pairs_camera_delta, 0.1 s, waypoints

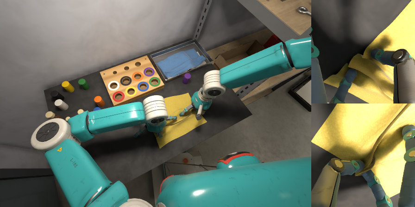R 186 24 688, -6 43 90, -42 -83 37, 0, tips 0 -8 120, 76 0 122, 0 6 119, -77 0 121. L -1 104 640, 0 40 92, -41 -83 36, 35, tips 0 25 123, 92 0 113, 0 -24 123, -96 0 108. Base. Camera 642, 4 -40 -91

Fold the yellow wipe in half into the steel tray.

R: position x=+0 y=+1 z=+0 rotation rx=+0.6 ry=-0.8 rz=+0.3 grip=-1 thumb thumb_x=+0 thumb_y=+7 thumb_z=-4 index index_x=+0 index_y=+0 index_z=+0 middle middle_x=+0 middle_y=-9 middle_z=-6 ring ring_x=+2 ring_y=+0 ring_z=+1 | L: rotation rx=+0.5 ry=-0.4 rz=+0.0 grip=-1 thumb thumb_x=+0 thumb_y=-1 thumb_z=-1 index index_x=+4 index_y=+0 index_z=-4 middle middle_x=+0 middle_y=+0 middle_z=+0 ring ring_x=+0 ring_y=+0 ring_z=+0 | base forward=+0 left=+0 turn_left=-0.1
